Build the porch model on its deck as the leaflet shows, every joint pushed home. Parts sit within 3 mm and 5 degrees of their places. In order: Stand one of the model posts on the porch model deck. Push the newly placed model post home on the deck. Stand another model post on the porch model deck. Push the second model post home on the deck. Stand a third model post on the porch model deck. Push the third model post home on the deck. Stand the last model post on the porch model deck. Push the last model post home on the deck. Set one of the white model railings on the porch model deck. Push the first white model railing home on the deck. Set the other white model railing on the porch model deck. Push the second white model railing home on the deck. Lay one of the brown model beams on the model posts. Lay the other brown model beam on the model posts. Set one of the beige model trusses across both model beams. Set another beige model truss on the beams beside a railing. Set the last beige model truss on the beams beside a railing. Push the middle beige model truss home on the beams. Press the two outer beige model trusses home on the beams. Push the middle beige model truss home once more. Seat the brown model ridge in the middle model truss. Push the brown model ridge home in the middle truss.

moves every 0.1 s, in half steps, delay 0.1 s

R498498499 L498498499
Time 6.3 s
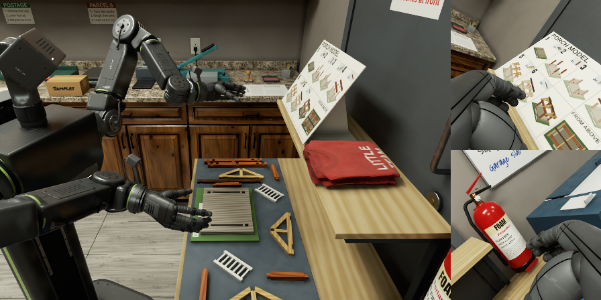C529 R485611388583528547549500413081t513490603i518589604m503590605r489590602l476588586e406575326 L512582487595524479478499402080t513510603i518411604m503410605r489410602l476412586e421542523

B501504505
B502514517
L499500504 B503528533
B503541548
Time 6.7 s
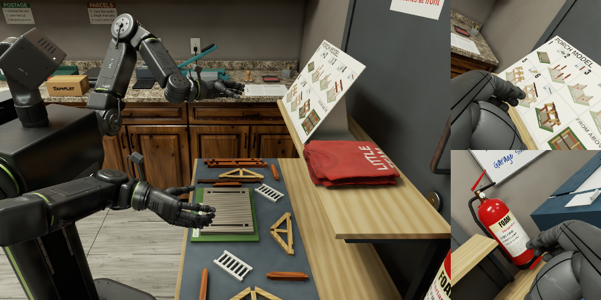C529 R490611397581528552554500416081t513490603i518589604m503590605r489590602l476588586e415575334 L512581497596524484483500401080t513510603i518411604m503410605r489410602l476412586e420542531

B504551560
B504556566
B505557568
R494498495 B504555565
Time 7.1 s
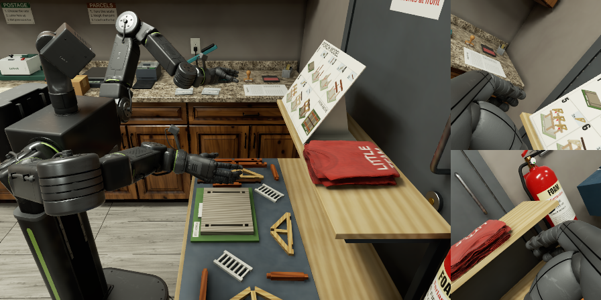C529 R505611445570529566569500427081t513490603i518589604m503590605r489590602l476588586e443575366 L508582547597524502502499400080t513510603i518411604m503410605r489410602l476412586e411542561

B504548557
B503538545
B502525530
B501511514
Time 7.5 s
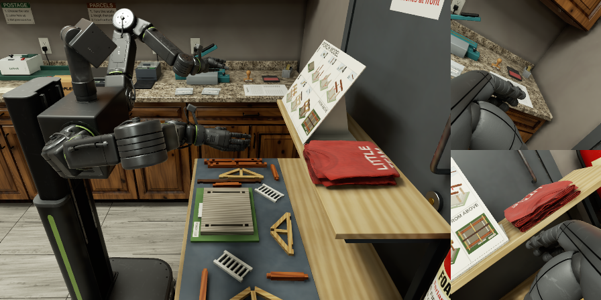C529 R510611478561529574578499437081t513490603i518589604m503590605r489590602l476588586e457575389 L499582580596524514515499401080t513510603i518411604m503410605r489410602l476412586e402542578

hold
hold
hold
hold
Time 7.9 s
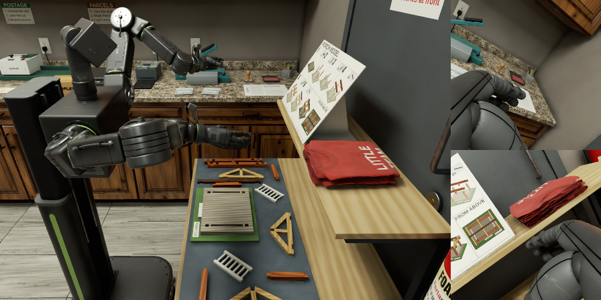C529 R510611479560528575578500438081t513490603i518589604m503590605r489590602l476588586e459575393 L498581580596524516516500401080t513510603i518411604m503410605r489410602l476412586e400542581

hold
hold
hold
hold
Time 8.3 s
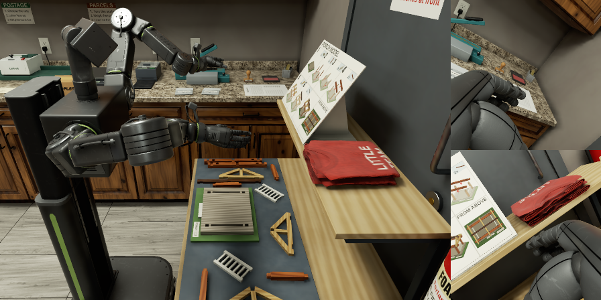C529 R510611481560528575578500438081t513490603i518589604m503590605r489590602l476588586e460575393 L498582582596524516516499401080t513510603i518411604m503410605r489410602l476412586e400542582

E493501
E471503
E438506
E407510
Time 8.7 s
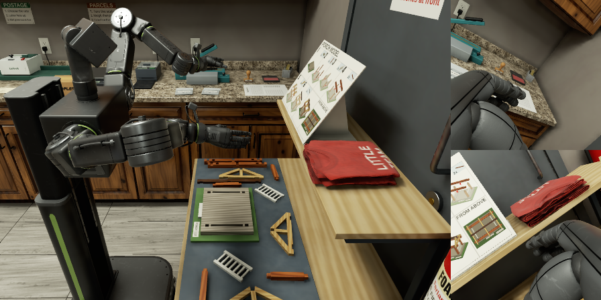C529 R510611480560528575578500438081t513490603i518589604m503590605r489590602l476588586e460575393 L498582582596524516516499401080t513510603i518411604m503410605r489410602l476412586e400542582

E389511
E391511
E413509
hold
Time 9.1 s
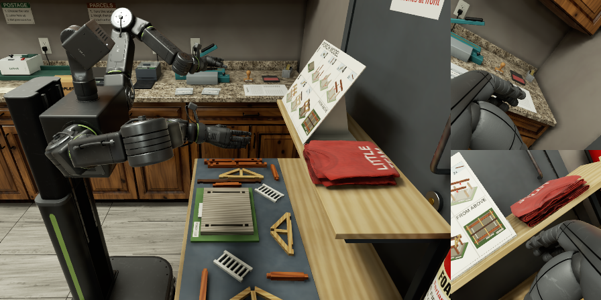C529 R510611480560528575578500438081t513490603i518589604m503590605r489590602l476588586e460575393 L498582582596524516516499401080t513510603i518411604m503410605r489410602l476412586e400542582

hold
hold
hold
hold
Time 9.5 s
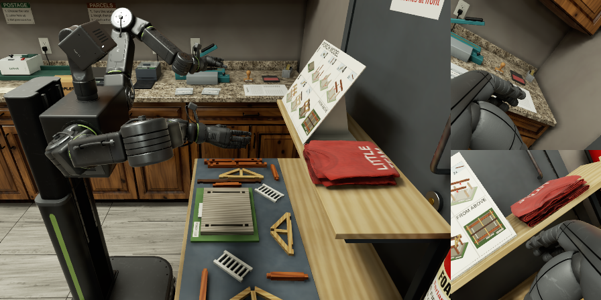C529 R510611480560528575578500438081t513490603i518589604m503590605r489590602l476588586e460575393 L498582582596524516516499401080t513510603i518411604m503410605r489410602l476412586e400542582

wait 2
E500496
E500480
E500458
E500446
E500454
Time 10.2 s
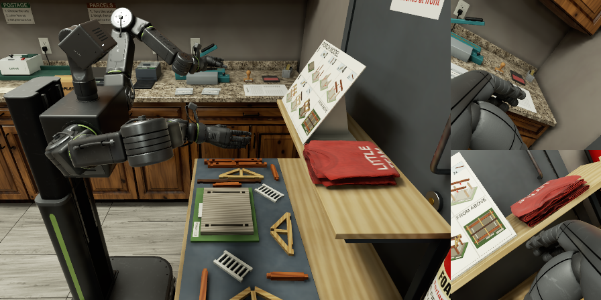C529 R510611480560528575578500438081t513490603i518589604m503590605r489590602l476588586e460575393 L498582582596524516516499401080t513510603i518411604m503410605r489410602l476412586e400542582

hold
hold
hold
hold
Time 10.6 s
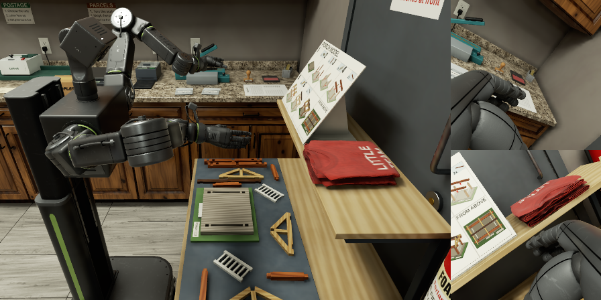C529 R510611480560528575578500438081t513490603i518589604m503590605r489590602l476588586e460575393 L498582582596524516516499401080t513510603i518411604m503410605r489410602l476412586e400542582

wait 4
Li501500500r500511501l500503502
Li502500500m501500500r500539494l501520506
Lm502500500r501552474l505547495
Lr502541458l506552471
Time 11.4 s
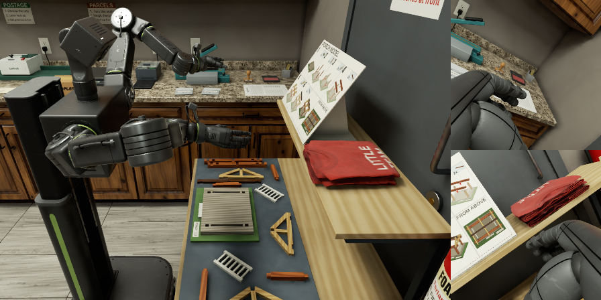C529 R510611480560528575578500438081t513490603i518589604m503590605r489590602l476588586e460575393 L498582582596524516516499401080t513510603i519411604m504410605r490447596l478435592e400542582

Lr502519461l504533461
Lr500504478
Lr501501492l500499487
hold
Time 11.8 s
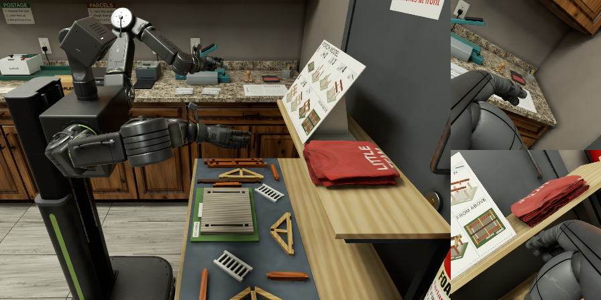C529 R510611480560528575578500438081t513490603i518589604m503590605r489590602l476588586e460575393 L498582582596524516516499401080t513511603i520411604m505411605r491466558l482468554e400542582

Lr500500498l500499498
Ri501500500r500489501l500497502 Lr500500499l500500498
Rm501500500r500467495l501480506
Ri502500500m502500500r501448473l505453495
Rr502456458l506449471
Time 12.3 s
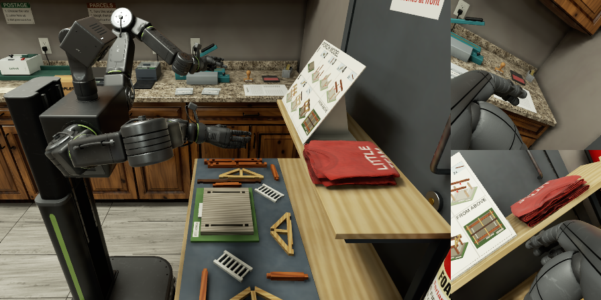C529 R510611480560528575578500438081t513490603i518589604m503590605r489576603l477582589e460575393 L498582582596524516516499401080t513511603i520411604m505411605r492466556l482467550e400542582

Rr502478460l504467461
Rl501491470
Rl500500489
hold
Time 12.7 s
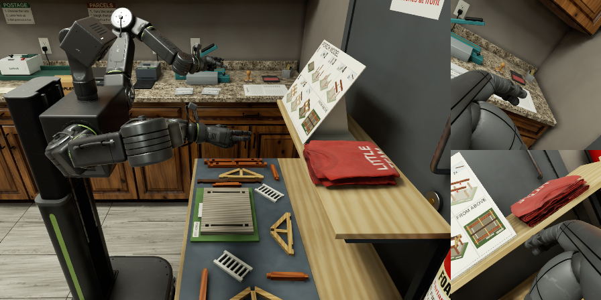C529 R510611480560528575578500438081t513489603i520589604m505590605r492534557l482532553e460575393 L498582582596524516516499401080t513511603i520411604m505411605r492466556l482467550e400542582

Rr500500499l500500497 L498500500498500500500
Rl500501498 L498508500494500502500
Rl500500498 L496520500486500506500
L496536500474500510500
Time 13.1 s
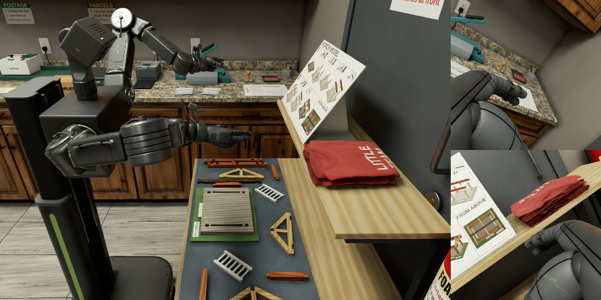C529 R510611480560528575578500438081t513489603i520589604m505590605r492534556l482533551e460575393 L498583582596525515516496401080t513511603i520411604m505411605r492466556l482467550e400543582

L494552496462500512500e502516520
L494568490448500516500e502520524
L492580480436500518500e502526528
L492586466424500520500e500536536
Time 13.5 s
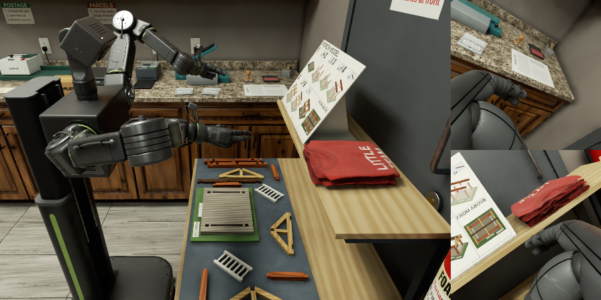C529 R510611480560528575578500438081t513489603i520589604m505590605r492534556l482532550e460575393 L498593581593535508517476405080t513511603i520411604m505411605r492466556l482467550e400545585

L490588450412500520500e500542540
L490582430400502518500e500550544
L490570410388502515500e500556548
L495548392376500511500e500564550
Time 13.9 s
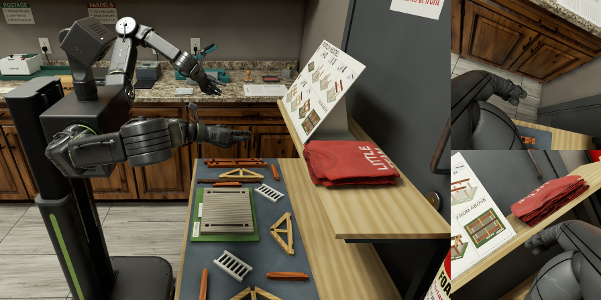C529 R510611480560528575578500438081t513489603i520589604m505590605r492534556l482532550e460575393 L496608571589543487522433430080t513511603i520411604m505411605r492466556l482467550e400552592

L499520382366496507500e502570550
L507488380358492503500e502578550
L517454390352486501500e504586550
L526422410346480499500e506596548
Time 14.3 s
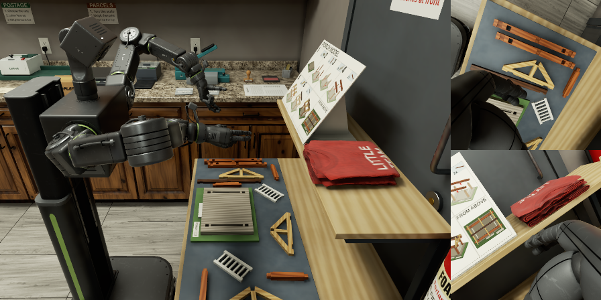C529 R510611480560528575578500438081t513489603i520589604m505590605r492534556l482532550e460575393 L497609549589521460527404510080t513511603i520411604m505411605r492466556l482467550e400566602

L536398442342470499500e508602544
L546386482340462503500e508608540
L556390526342454511500e512612534
L562412566344448519500e516616526
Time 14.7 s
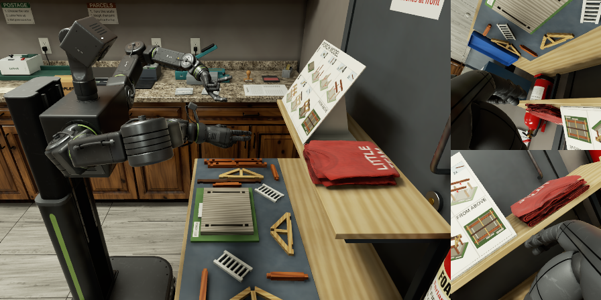C529 R510611480560528575578500438081t513489603i520589604m505590605r492534556l482532550e460575393 L505591543597491476517454587080t513511603i520411604m505411605r492466556l482467550e401582608

L564446598348444531500
L563488614352442543500
L557534614358448557500e518618504
L548574598366454567500e520612498
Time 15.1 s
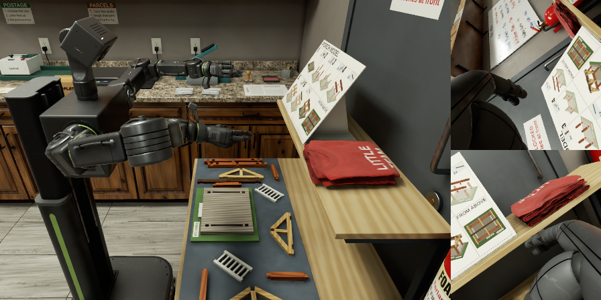C529 R510611480560528575578500438081t513489603i520589604m505590605r492534556l482532550e460575393 L516586562599509512485539591080t513511603i520411604m505411605r492466556l482467550e404601611

L534612572376464577500e522612490
L518632538384476585500e524604484
L500642500392490587500e520600480
L484642468404502588500e520590476
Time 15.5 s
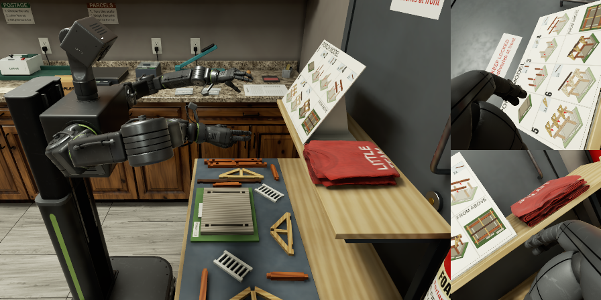C529 R510611480560528575578500438081t513489603i520589604m505590605r492534556l482532550e460575393 L521605572583555506449571548080t513511603i520411604m505411605r492466556l482467550e406615610

L468636446420514586500e518582474
L454630436436526582500e518572472
L440620432452536576500e512564474
L428608434464546564500e506554476
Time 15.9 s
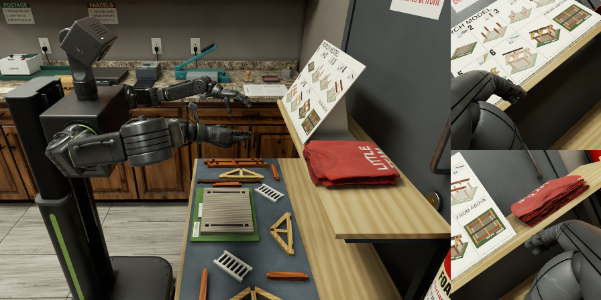C529 R510611480560528575578500438081t513489603i520589604m505590605r492534556l482532550e460575393 L515630562545583467419554523080t513511603i520411604m505411605r492466556l482467550e409629606

L422590440472550552500e504548476
L420570446476552540500e502542478
L426550454478550530500
L436532462480544520500
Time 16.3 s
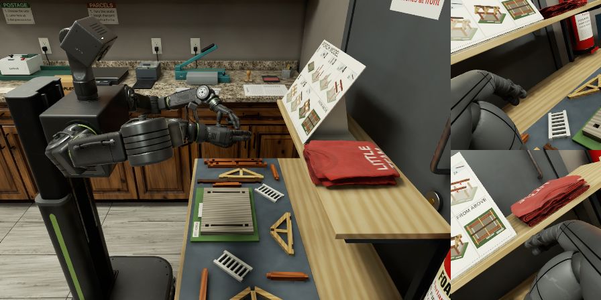C529 R510611480560528575578500438081t513489603i520589604m505590605r492534556l482532550e460575393 L499646550503582443416533543080t513511603i520411604m505411605r492466556l482467550e409640601

L448520472482536514500
L460512480486526508500
L474506488490516506500
hold
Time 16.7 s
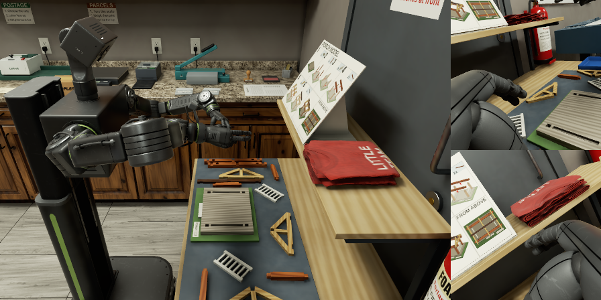C529 R510611480560528575578500438081t513489603i520589604m505590605r492534556l482532550e460575393 L491649546488576437422532554080t513511603i520411604m505411605r492466556l482467550e409644599

L494498496
L498498498500502500500
hold
hold
